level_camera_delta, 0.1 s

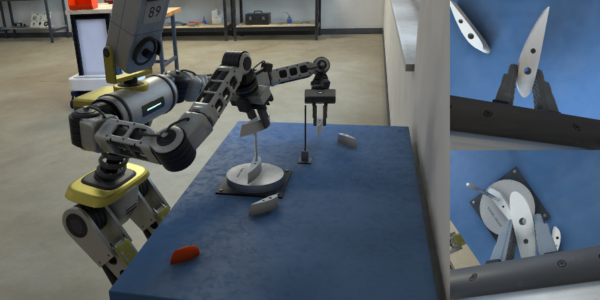R 75 458 1406, 29 89 36, 79 -1 -61, 26. L 317 617 1853, -7 92 -39, -99 0 16, 23. Base. Camera 681, -2 36 93, 100 5 0

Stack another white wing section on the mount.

R494485552500471500474 L500500500500500500478 B500500500
